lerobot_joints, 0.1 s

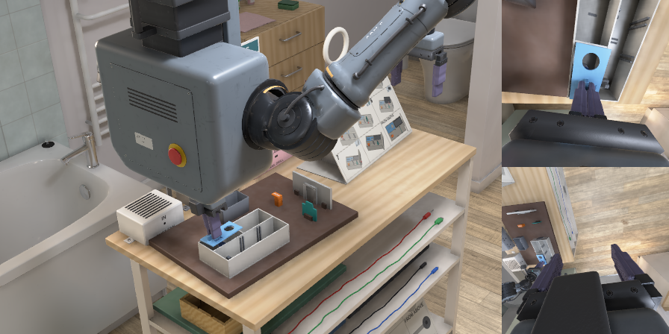R joints 141 29 -129 102 -72 40 154, 485 -207 529, 0 0 -100, 0 -100 0, 94. L joints 68 53 -124 130 -44 -42 -34, 213 202 106, 5 -11 -99, -8 -99 11, 5. Torso joints 696. Base. Camera -851 -981 1203, 62 61 -50, 67 -74 -6
{"right_j1.pos": 140.8, "right_j2.pos": 29.3, "right_j3.pos": -128.8, "right_j4.pos": 101.8, "right_j5.pos": -72.2, "right_j6.pos": 39.9, "right_j7.pos": 153.6, "right_grip.pos": 100, "left_j1.pos": 67.5, "left_j2.pos": 53.0, "left_j3.pos": -124.1, "left_j4.pos": 130.2, "left_j5.pos": -44.2, "left_j6.pos": -41.9, "left_j7.pos": -33.7, "left_grip.pos": 5, "t1.pos": 695.6, "forward.pos": 0.0, "left.pos": 0.0, "turn_left.pos": 0.0}

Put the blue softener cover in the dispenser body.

{"right_j1.pos": 140.8, "right_j2.pos": 29.3, "right_j3.pos": -128.8, "right_j4.pos": 101.8, "right_j5.pos": -72.2, "right_j6.pos": 39.9, "right_j7.pos": 153.6, "right_grip.pos": 100, "left_j1.pos": 67.2, "left_j2.pos": 53.0, "left_j3.pos": -124.1, "left_j4.pos": 129.6, "left_j5.pos": -43.6, "left_j6.pos": -41.9, "left_j7.pos": -34.4, "left_grip.pos": 0, "t1.pos": 695.6, "forward.pos": 0.0, "left.pos": 0.1, "turn_left.pos": 0.0}
